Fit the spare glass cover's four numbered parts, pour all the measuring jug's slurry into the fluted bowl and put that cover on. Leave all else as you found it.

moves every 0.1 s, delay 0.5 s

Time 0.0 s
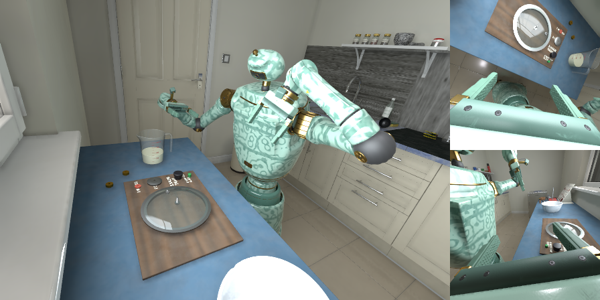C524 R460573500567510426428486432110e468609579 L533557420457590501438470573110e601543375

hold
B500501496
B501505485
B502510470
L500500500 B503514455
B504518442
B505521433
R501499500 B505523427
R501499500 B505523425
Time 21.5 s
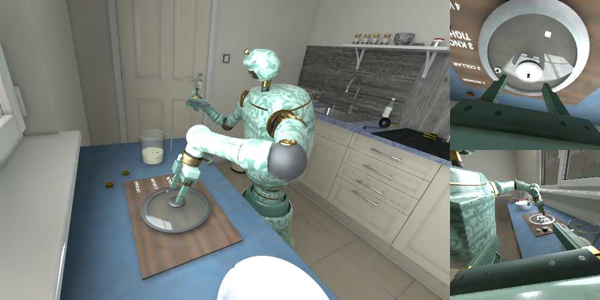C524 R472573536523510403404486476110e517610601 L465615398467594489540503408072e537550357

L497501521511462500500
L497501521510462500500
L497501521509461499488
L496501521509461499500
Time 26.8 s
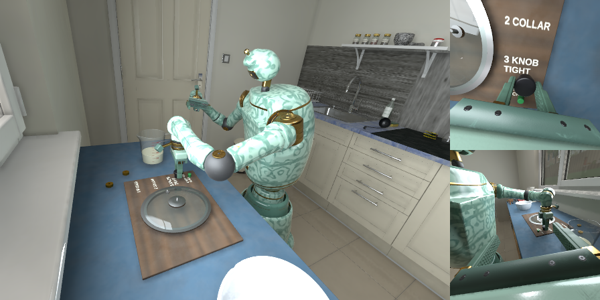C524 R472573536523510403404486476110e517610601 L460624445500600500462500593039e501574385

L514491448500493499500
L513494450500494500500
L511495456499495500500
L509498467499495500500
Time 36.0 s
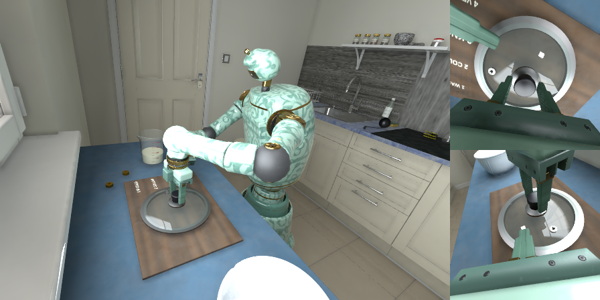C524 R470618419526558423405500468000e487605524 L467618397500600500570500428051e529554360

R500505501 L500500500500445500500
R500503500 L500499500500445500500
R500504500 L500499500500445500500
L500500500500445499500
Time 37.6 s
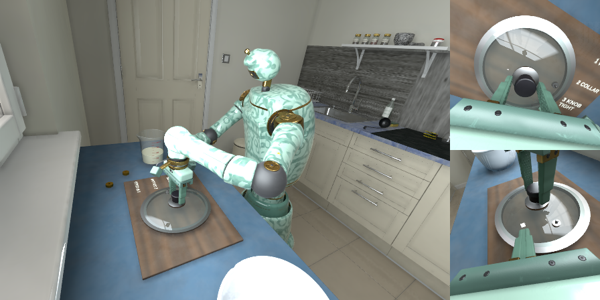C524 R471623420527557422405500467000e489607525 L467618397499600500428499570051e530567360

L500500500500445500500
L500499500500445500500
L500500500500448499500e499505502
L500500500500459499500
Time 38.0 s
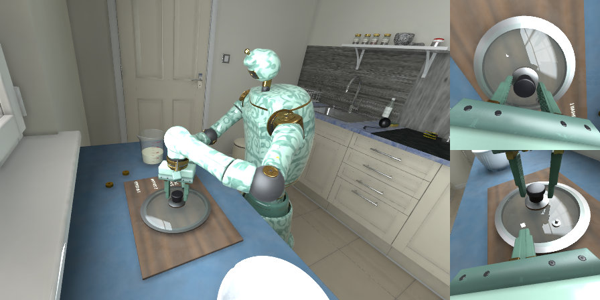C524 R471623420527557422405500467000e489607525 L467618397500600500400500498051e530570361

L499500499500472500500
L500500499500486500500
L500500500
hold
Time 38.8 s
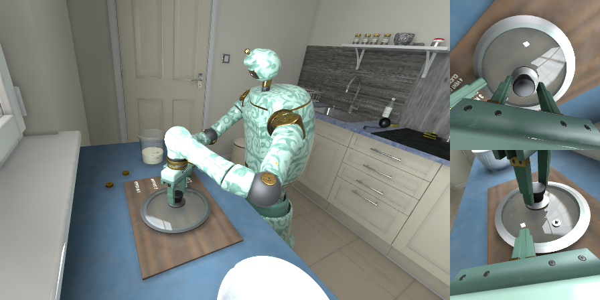C524 R471623420527557422405500467000e489607525 L467618397500600500460500408051e530576363

L500500499500502501490
L500500499500514501490
L500500499500528500500
L500500499500541500500
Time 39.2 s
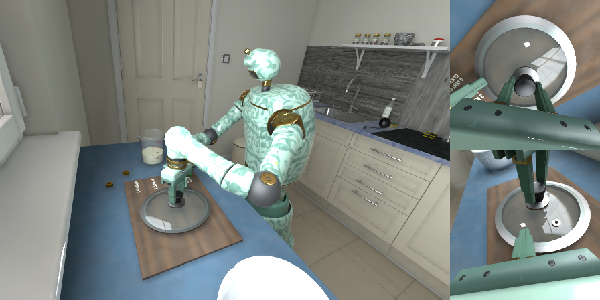C524 R471623420527557422405500467000e489607525 L467618397500600500460500408039e530576363

L500500499500550500500
L500500499500555500500
L500500499500557501500
L500500499500557501500
L500500499500557500500
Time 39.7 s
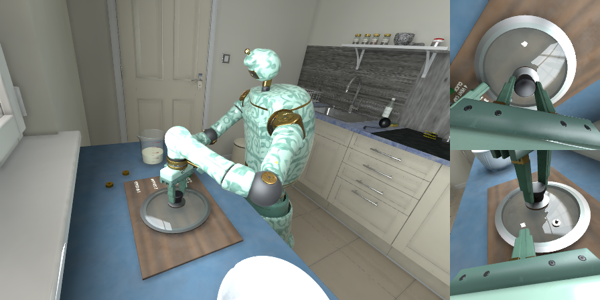C524 R471624420527557422405500468000e489607525 L467618397500600500443500418039e530575362

L500500499500557501500
L500500499500556501500
L500500499500556501500
L500500499500557501500
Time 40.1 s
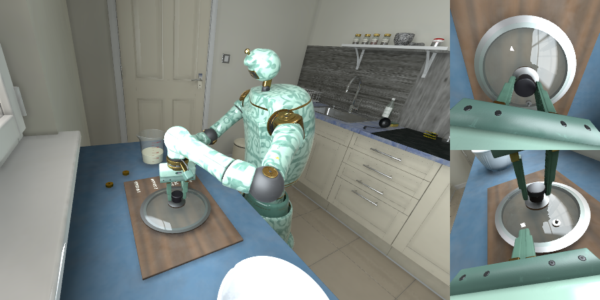C524 R471624420527557422405499468000e489607525 L467618397500600500402500479039e530570361

L500500500500557501500
L500500500500556501500
L500500500501556501500
L500501500501556501500
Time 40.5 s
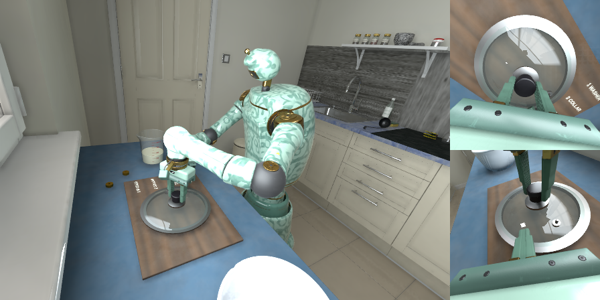C524 R471624420527557422405500468000e489607525 L467618397500600500418500557039e530566360

L500501500501556501500
L500501500501557500500
L500501500500557500500
L500501500500556500500
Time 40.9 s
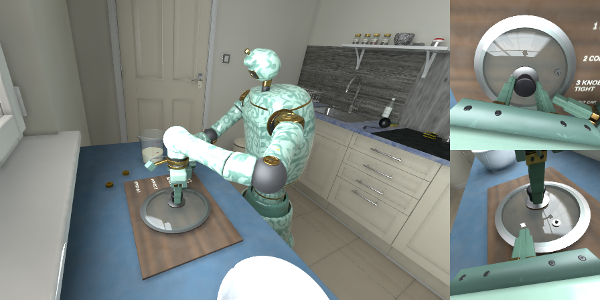C524 R471624420527557422405500468000e489607525 L467618397500600499485501599039e530563360

L500501500501556500500
L500501500500556500500
L500501500500556500500
L500501500500556500500
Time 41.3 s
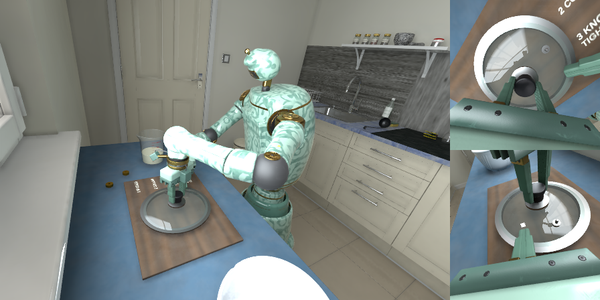C524 R471624420526557422405499468000e489607525 L467618397500600499562501579039e530560360

L500501500500556500500
L500501500500557500500
L500501500500557500500
L500501500500554500500
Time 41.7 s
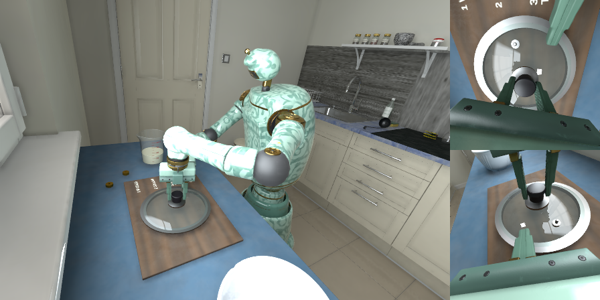C524 R471624420526557422405499468000e489607525 L467618397500600500600500509039e530557360

L500501500500542500500
L500501500500529500500
L500501500500515500500
hold
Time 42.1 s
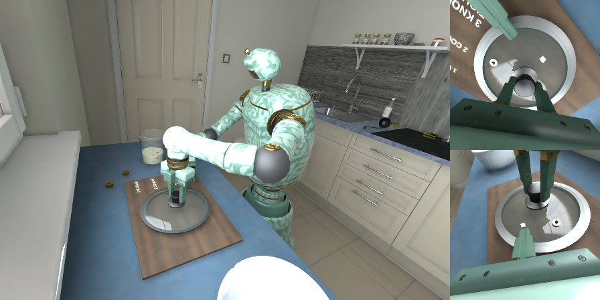C524 R471624420526557422405500468000e489607525 L467618397500600500582500442039e529555360

hold
L500501500500500500512
hold
hold
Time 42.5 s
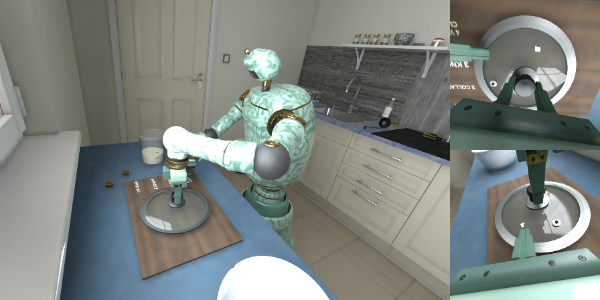C524 R471624420527557422405500468000e489607525 L467618397500600500523500403039e529553360

hold
L500500500500497500500
L500500500500486500500
L500500500500473500500
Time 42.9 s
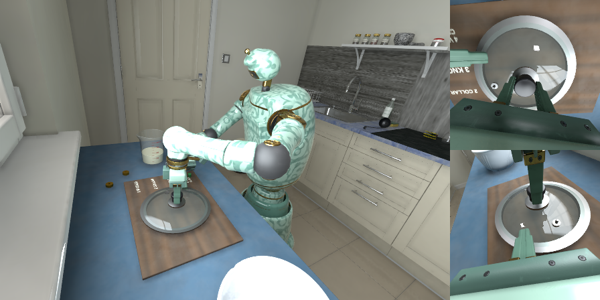C524 R471624420527557422405500468000e489607525 L467618397500600499518499402050e529553360

L500500500500459500500
L500499500500449500500
L500500499500444500500
L500500499500444500500e502503499
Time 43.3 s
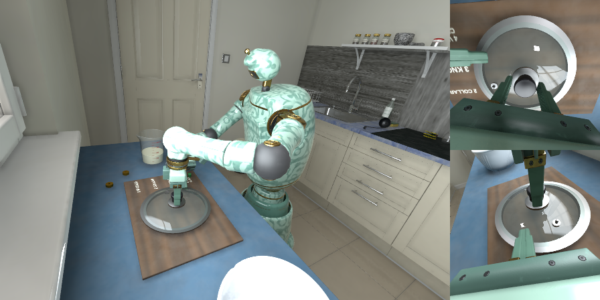C524 R471624420527557422405500468000e489607525 L467618397500600499522499402051e529553360

L500500500500444500500
L499499500500444500500
L500500500500444500500
L500500500500444500500
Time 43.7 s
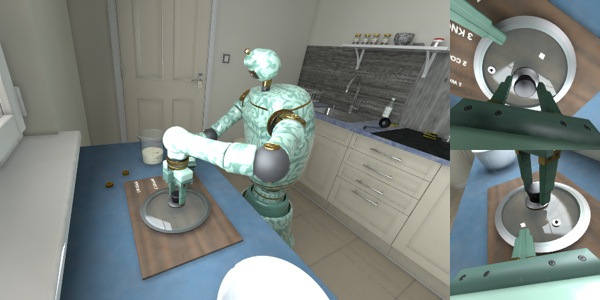C524 R471624420527557422405500468000e489607525 L467618397500600500567500426051e529555360

L500500500500444500500
L499500499500443500500
L500500499500444500500
L500500500500444500500
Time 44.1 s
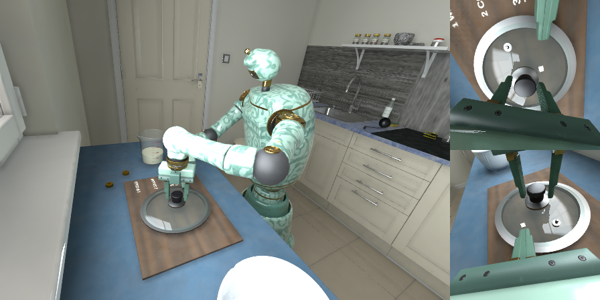C524 R471624420527557422405500468000e489607525 L467618397500600500600500508051e529557360

L500500500500444500500
L500500500500444500500
L500500500500444500500
L500500500500444500500
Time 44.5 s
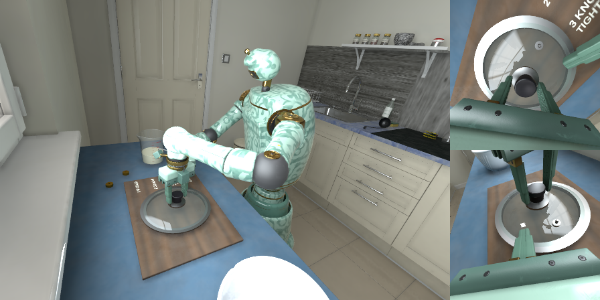C524 R471624420527557422405500468000e489607525 L467618396500600500562500578051e530560360

L500500500500444500500
L499500500500444500500
L500500500500444499500
L500500500500444499500
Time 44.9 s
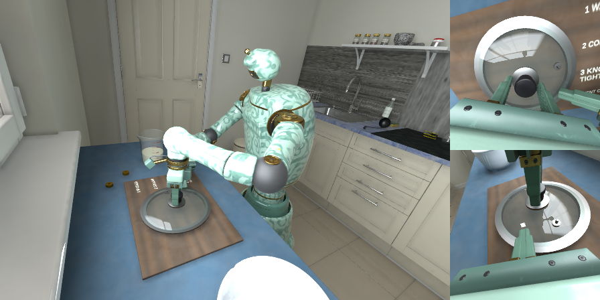C524 R471624420527557422405500467000e489607525 L467618396500600500496500600051e530563360

L500500500500444500500
L500500500500444500500
L500500500500444500500
L499500500500444500500
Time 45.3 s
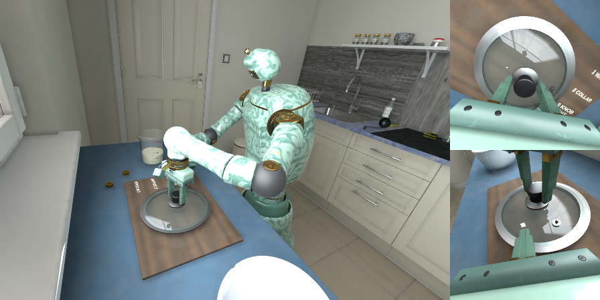C524 R471624420527557422405500467000e489607525 L467618397499600500419500558051e530566360

L499500500500444500500
L500500500500446500500
L500500500500457500500
L500500500501471500500
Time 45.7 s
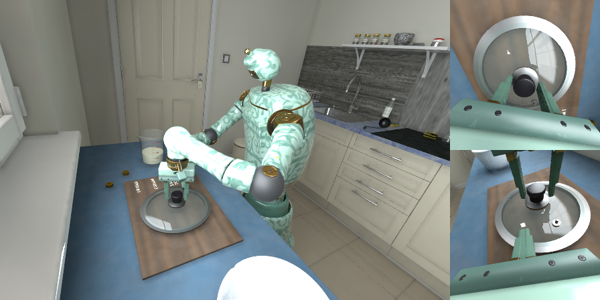C524 R471624420527557422405500467000e489607525 L467618397500600500402500481051e530570361

L500500499501486500500
hold
L500500500
L500500500500500500460
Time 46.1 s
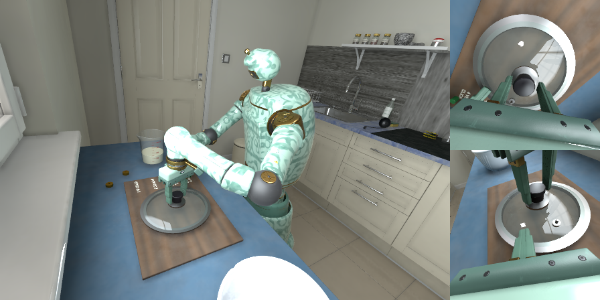C524 R471624420527557422405500467000e489607525 L467618397500600500444499417051e530575362

L500500500500500500460
L500500499499500500461
hold
L500500499500502500500
